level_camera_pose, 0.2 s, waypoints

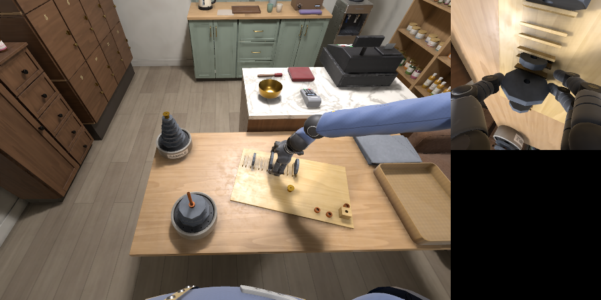R 245 858 642, -19 93 32, -10 31 -95, 90, tips 0 -54 177, 15 64 178, -15 55 178. Base. Head 0 50. Camera 1726, 0 77 64, 100 0 0
R561715411481593532490531405090t500500500i500500500m500500500 B500500500 E500500

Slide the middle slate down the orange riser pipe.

R560707410480592532487530406076t500510499m500486499
